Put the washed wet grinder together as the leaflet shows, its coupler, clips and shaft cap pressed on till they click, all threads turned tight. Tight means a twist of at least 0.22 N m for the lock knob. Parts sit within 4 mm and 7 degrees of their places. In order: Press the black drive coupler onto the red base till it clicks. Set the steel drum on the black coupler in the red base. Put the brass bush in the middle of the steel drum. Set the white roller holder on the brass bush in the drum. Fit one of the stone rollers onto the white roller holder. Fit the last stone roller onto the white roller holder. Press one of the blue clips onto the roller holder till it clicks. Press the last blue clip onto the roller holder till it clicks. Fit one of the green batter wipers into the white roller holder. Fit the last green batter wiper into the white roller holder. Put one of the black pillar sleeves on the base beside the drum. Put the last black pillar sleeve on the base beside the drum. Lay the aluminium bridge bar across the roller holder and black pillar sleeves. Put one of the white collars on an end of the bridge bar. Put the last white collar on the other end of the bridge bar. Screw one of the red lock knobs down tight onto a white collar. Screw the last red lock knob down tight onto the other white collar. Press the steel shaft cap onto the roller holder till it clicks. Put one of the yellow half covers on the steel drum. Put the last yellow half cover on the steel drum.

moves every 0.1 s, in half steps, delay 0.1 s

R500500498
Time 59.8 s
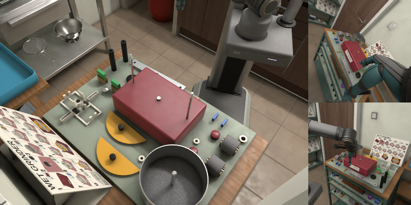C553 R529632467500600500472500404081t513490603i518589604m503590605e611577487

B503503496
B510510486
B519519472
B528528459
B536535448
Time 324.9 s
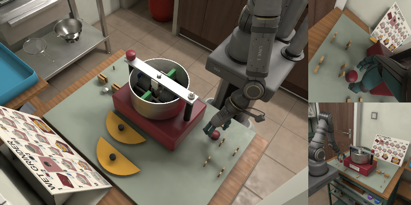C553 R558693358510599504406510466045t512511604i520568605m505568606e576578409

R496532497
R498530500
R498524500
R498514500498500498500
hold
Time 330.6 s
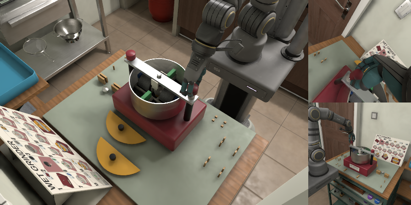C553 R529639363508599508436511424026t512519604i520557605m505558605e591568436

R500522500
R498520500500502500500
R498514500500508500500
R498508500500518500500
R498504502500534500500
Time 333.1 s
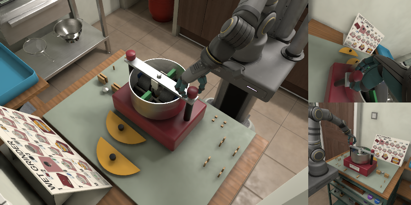C553 R528643362506600500402506483034t511512605i520558605m505559605e588568433

R488502500501500506500t501497499i500510500m500509500
R488502500501500506500t502501500i500505500m500504500
R488502498499500508500t502496500i500509500m500508500
R487504496499500506500t502491500i500512500m500511500
R482502485t501489500i500513500m500513500
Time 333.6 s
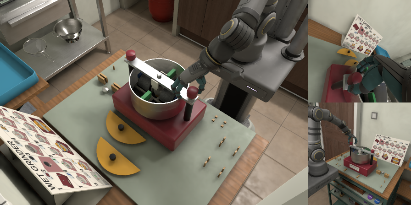C553 R526644362501600500401501483053t513504604i520570605m505570605e588568432

R478502474t501490500i500509500m500509500
R471500469500500502500t500496500
R466500472t500501500
R460500483t499504501
R456500497t498506501
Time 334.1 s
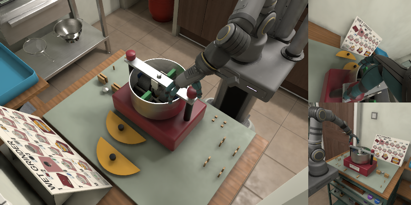C553 R522644358500600500401500483076t514492604i520581605m505581605e584569429

R459500514t497507501
R467500527t496507501
R480500537t494506501
R495500542t491503500
R512502540t490499499
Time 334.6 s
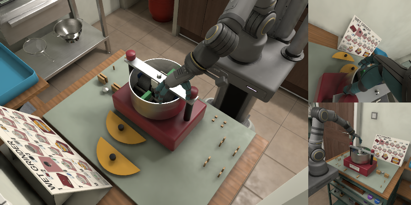C553 R515644359500600500401500484068t519501605i520581605m505581605e582570428

R527502533t490496499
R540504519t493492498
R546502503t497489498
R543502487t502488498
R534500475t506489499
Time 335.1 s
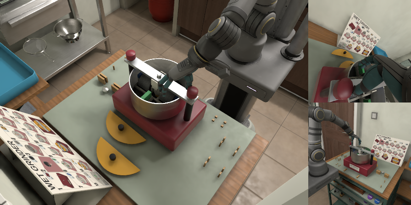C553 R520644365500600500401500483067t503502604i520581605m505581605e587568432

R520500465t509492500
R504500462t510497501
R486500463t509500501
R472500471t507503501
R462500484t504505501
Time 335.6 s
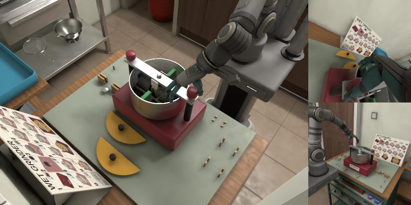C553 R523644359500600500401500483078t513490603i520581605m505581605e585569430

R458500497t501506501
R462500512t499506501
R468500525t497505501
R482500536t494504501
R495500542t492502500
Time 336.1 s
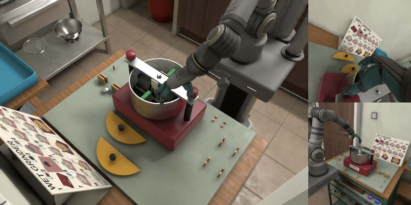C553 R516644359500600500401500484070t520498605i520581605m505581605e582570428

R514500541t490499500
R529502535t489495499
R541502521t490491498
R546502503t495488497
R543500485t500487498
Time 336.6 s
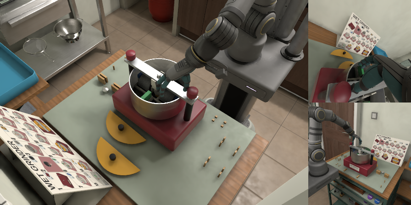C553 R518644365500600500401500484064t506505605i520581605m505581605e587569432

R534500475t505488498
R522500477t508492499
Rt510496500
Rt507500501
Rt503505502
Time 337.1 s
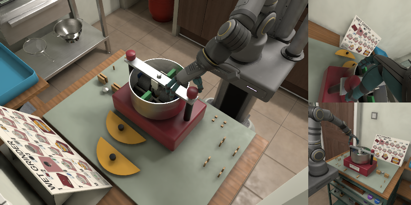C553 R524644362500600500401500483077t512491603i520581605m505581605e587569432

Rt500507501
Rt499506501
R497500493t499505501
R493500483t499504501
R484500473t499505501
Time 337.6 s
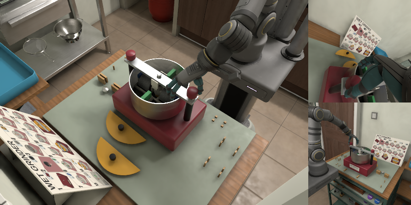C553 R524644361500600500401500483074t512495604i520581605m505581605e587569431

R474500471t500506501
R463500478t501507501
R455500491t500509501
R454500507
R460500520t496508501
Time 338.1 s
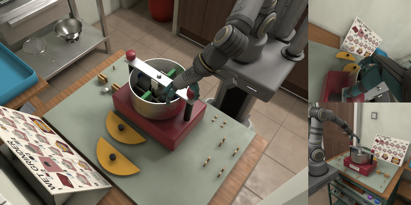C553 R519644357500600500401500484071t516497604i520581605m505581605e582570427

R473500532
R488500539t494502500
R504500537t495499500
R521500534t495496499
R533502524t496493499
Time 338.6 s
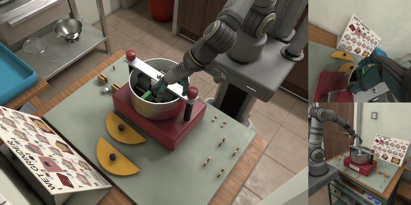C553 R515644363500600500401500484061t512507605i520581605m505581605e584569430

R543502511t498490499
R543500495t501487499
R540500480t504487499
R527500468t508489499
R510500461t511493499
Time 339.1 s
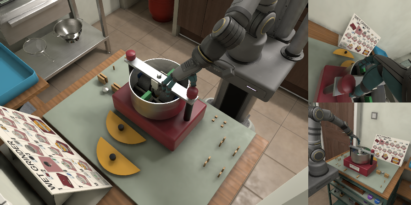C553 R522644365500600500401500483070t503498604i520581605m505581605e588568432

R494500461t511498500
R477500466t508502500
R467500478t505504501
R459500491t502504501
R459500505t500505501
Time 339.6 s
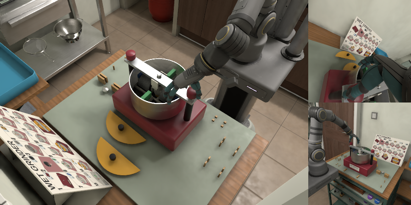C553 R521644358500600500401500483076t517492603i520581605m505581605e583570428

R463500518t497505501
R475500528t495505501
R490500537t492504501
R506500539t491502500
R520502538t489498500
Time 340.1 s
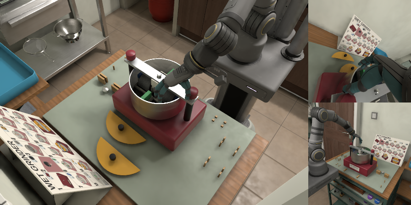C553 R515644360500600500401500484067t521501605i520581605m505581605e582570428

R534502528t489494499
R544502513t491489498
R545500495t496486498
R542500480t501486498
R527500468t506488499
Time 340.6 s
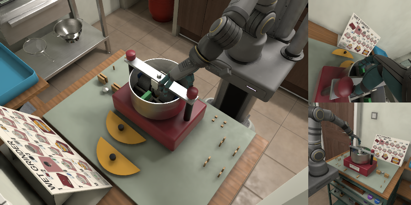C553 R520644365500600500401500483065t504503604i520581605m505581605e587569432

R512500461t509493499
R494502463t510498500
R479500468t508502501
R467500478t506504501
R459500491t503505501
